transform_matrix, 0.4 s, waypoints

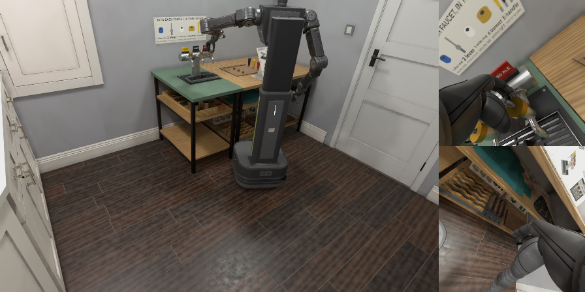R 163 -299 660, -7 -19 -98, 99 13 -10, 81, tips 13 -10 103, 18 89 104, 3 90 105, -11 90 102, -24 88 86. L 534 414 991, 0 0 -100, -80 -59 0, 38, tips 12 -14 104, 20 -64 106, 6 -65 105, -8 -34 55, -18 -33 49. Base. Camera -1793 637 1515, 83 -12 -55, -12 -99 5
right matrix: -0.149 0.986 -0.072 0.163 0.973 0.134 -0.185 -0.299 -0.173 -0.098 -0.980 0.660; gripper: 0.081; thumb: 0.013 -0.010 0.103; index: 0.018 0.089 0.104; middle: 0.003 0.090 0.105; ring: -0.011 0.090 0.102; little: -0.024 0.088 0.086
left matrix: 0.594 -0.804 0.004 0.534 -0.804 -0.594 -0.003 0.414 0.005 -0.001 -1.000 0.991; gripper: 0.038; thumb: 0.012 -0.014 0.104; index: 0.020 -0.064 0.106; middle: 0.006 -0.065 0.105; ring: -0.008 -0.034 0.055; little: -0.018 -0.033 0.049
base: 0.000 0.000 0.000

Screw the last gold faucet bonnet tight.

right matrix: -0.149 0.986 -0.071 0.164 0.973 0.134 -0.186 -0.299 -0.174 -0.097 -0.980 0.660
left matrix: 0.594 -0.804 0.001 0.534 -0.804 -0.594 -0.002 0.414 0.002 0.001 -1.000 0.991; gripper: 0.016; thumb: 0.013 -0.020 0.104; index: 0.020 -0.059 0.106; middle: 0.006 -0.058 0.105; ring: -0.008 -0.034 0.054; little: -0.018 -0.033 0.050
